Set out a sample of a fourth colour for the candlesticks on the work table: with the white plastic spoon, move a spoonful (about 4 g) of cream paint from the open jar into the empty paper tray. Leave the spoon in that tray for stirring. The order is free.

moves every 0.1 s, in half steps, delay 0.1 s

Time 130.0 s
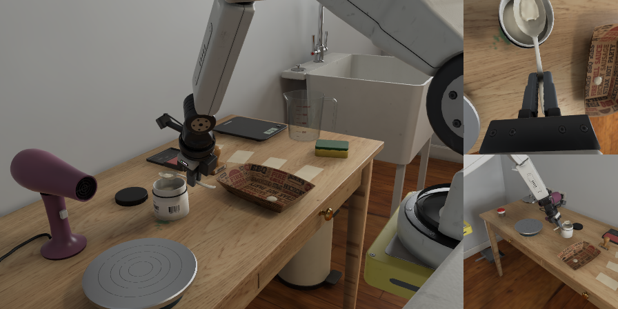C523 R475596455486588545561472574007

hold
hold
R515496506500496500500
R532490514500494500500
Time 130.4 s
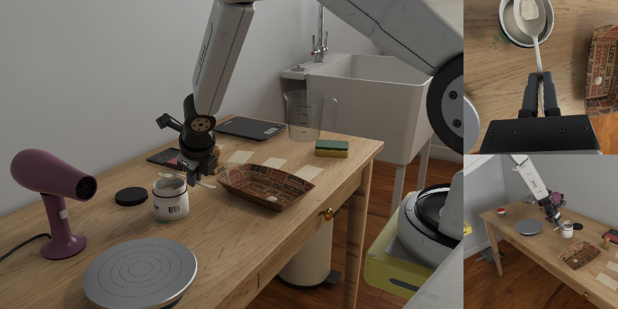C523 R476595455486588544561472575007

R548486520500494502500
R558486522500494502500
R572488522502492500500
R584490521502494500500
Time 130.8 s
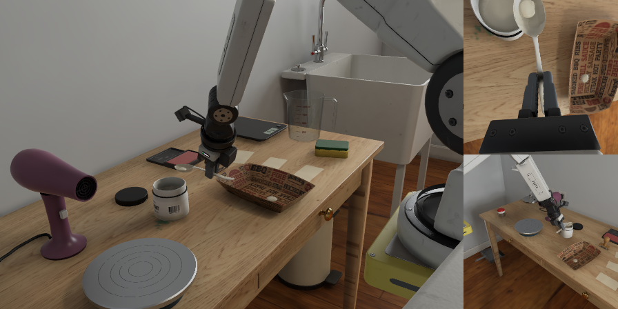C523 R491592460483588544556472578007

R592496520
R595502517
R591508510
R590512506502504500500
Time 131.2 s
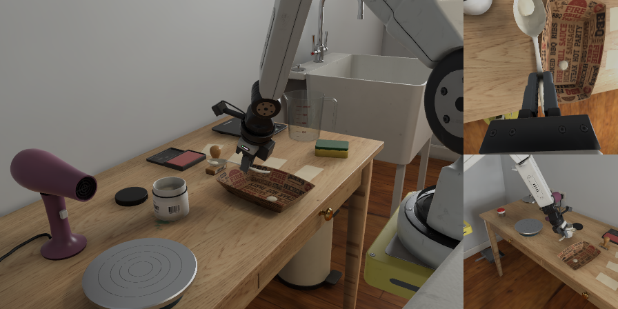C523 R508593463482588544556473578007

R586516503502508500500
R584520503504510501500
R577522500502512500500
R568522501498514498500
